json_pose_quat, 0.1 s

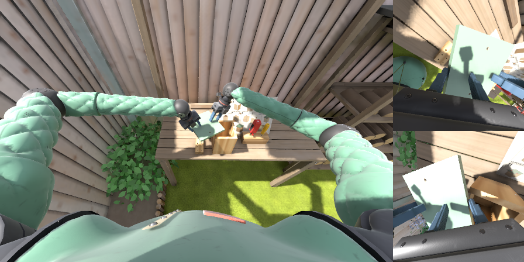R 724 -116 1011, -17 35 -92, 45 -81 -39, 48. L 658 6 1010, 19 -34 -92, 45 -80 39, 49. Base. Head 0 52. Camera 142 0 1642, 61 0 -79, 0 -100 0
{"right": {"position": [0.724, -0.116, 1.011], "rotation": [0.194, -0.949, -0.244, 0.039], "gripper": 0.048}, "left": {"position": [0.658, 0.006, 1.010], "rotation": [0.194, 0.948, 0.249, 0.050], "gripper": 0.049}, "base": [0.000, 0.000, 0.000], "head": [0.000, 0.905]}

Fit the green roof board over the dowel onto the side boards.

{"right": {"position": [0.707, -0.146, 1.017], "rotation": [0.211, -0.961, -0.176, 0.030], "gripper": 0.045}, "left": {"position": [0.667, -0.032, 1.018], "rotation": [0.215, 0.960, 0.177, 0.039], "gripper": 0.045}}
